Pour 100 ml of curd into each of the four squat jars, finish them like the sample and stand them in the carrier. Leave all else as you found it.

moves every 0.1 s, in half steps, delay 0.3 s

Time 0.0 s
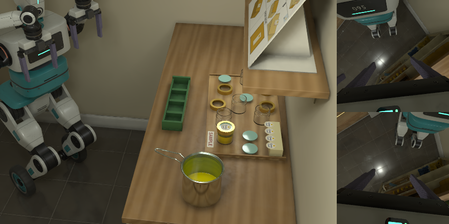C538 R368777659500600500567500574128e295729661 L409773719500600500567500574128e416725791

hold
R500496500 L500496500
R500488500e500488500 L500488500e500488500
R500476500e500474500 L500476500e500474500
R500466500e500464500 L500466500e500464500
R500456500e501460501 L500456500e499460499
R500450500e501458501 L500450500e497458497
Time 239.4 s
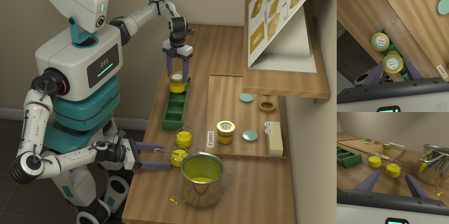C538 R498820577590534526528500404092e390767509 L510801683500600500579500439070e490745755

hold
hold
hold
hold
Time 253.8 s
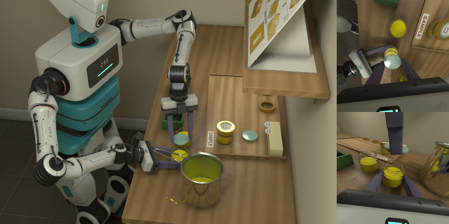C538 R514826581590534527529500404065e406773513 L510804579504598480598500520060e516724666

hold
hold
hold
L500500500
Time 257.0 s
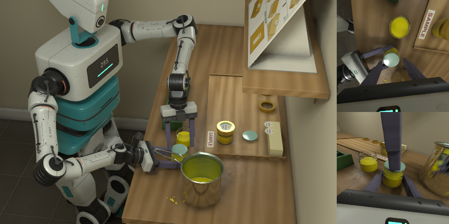C538 R514826581590534527529500404065e406773513 L515808581507598481598496519075e517726667

L601486539508508477500
L600488538508508477500
L597488538508508477500
L598486539508506477500e500490517
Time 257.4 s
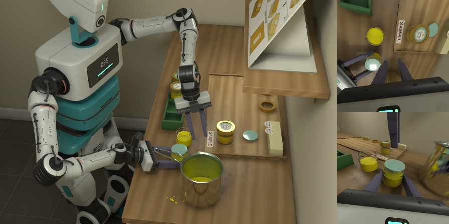C538 R514826581590534527529500404065e406773513 L538803590524596486597477512026e518723673

L600484538508506477500
L598484536508508477500
L598488536507508476500
L598494536507506476500
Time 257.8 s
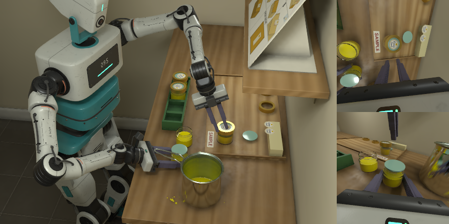C538 R514826581590534527529500404065e406773513 L561800599540591490592461505026e518722677

L595510536508506477500e504510507
L590526534507506479500e506516503
L580544530505506480500
L570554526505506483500
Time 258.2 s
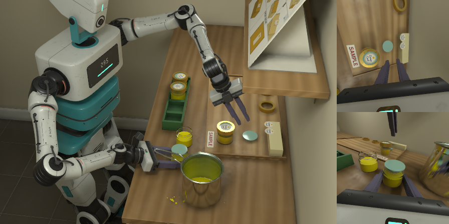C538 R514826581590534527528500404065e406773513 L579800606552585492585447498026e520724680

L551546519504504487500e510542501
L533532512503502491500e507536504
L516516507e504522504
L504504501500500497500
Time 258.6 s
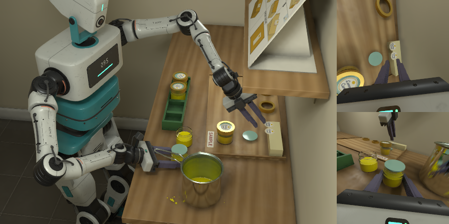C538 R514826581590534527529500404065e406773513 L595810612562578493578438493026e522732680

hold
hold
hold
hold
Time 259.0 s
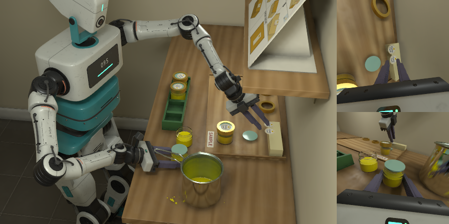C538 R514826581590534527529500404065e406773513 L597812613564577493576436492026e522735681

hold
L508508500
L517518497
L520524497
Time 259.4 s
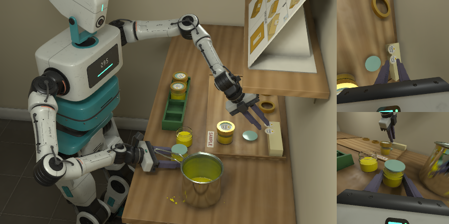C538 R514826581590534527529500404065e406773513 L597812613564577493576436492026e522735681

L520526497
L517522497
R500500500 L516516498
L514506500
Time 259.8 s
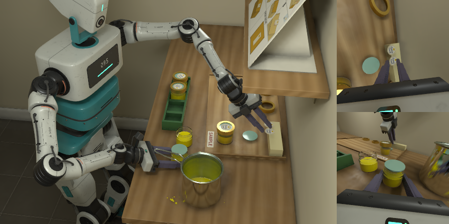C538 R514826581590534527528500404065e406773513 L601816612564577494576436492026e522739678

L506490500
L506482500
L506478500
L508480500
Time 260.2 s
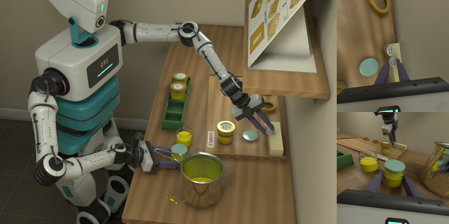C538 R514826581590534527529500404065e406773513 L603817612564577493576436492026e522741677

L510482498
L511482497
L513484498
hold
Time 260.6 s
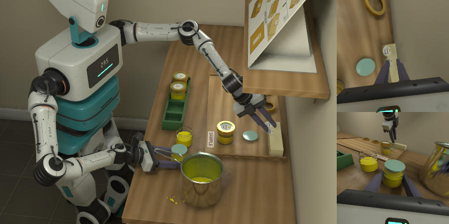C538 R514826581590534527529500404065e406773513 L605813612564577493576436492026e522739676

hold
hold
L500500500500500500474
hold
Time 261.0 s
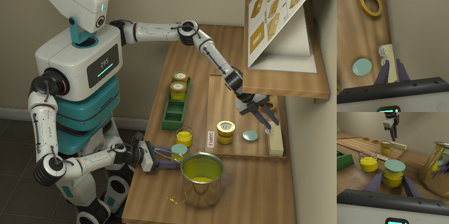C538 R514826581590534527529500404065e406773513 L606811612564577493576436492026e522739676

hold
hold
hold
hold
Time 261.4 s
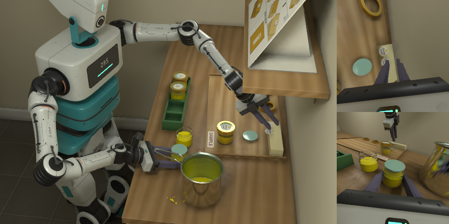C538 R514826581590534527529500404065e406773513 L606811612564577493576436492014e522739676

hold
hold
L484506502500500500526
L469510503
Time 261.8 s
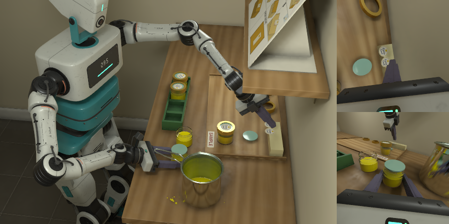C538 R514826581590534527529500404065e406773513 L606811612564577493576436492000e522739676

L463512503e500484517
L465512505e500484514
L479508502
hold
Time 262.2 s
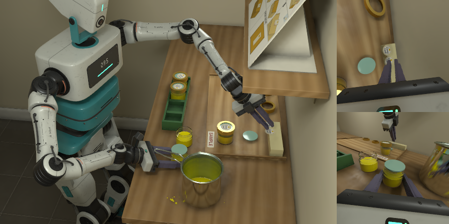C538 R514826581590534527529500404065e406773513 L601813612564576493576436492026e522737679

L506510500
L514516500
L516520498
L514518497
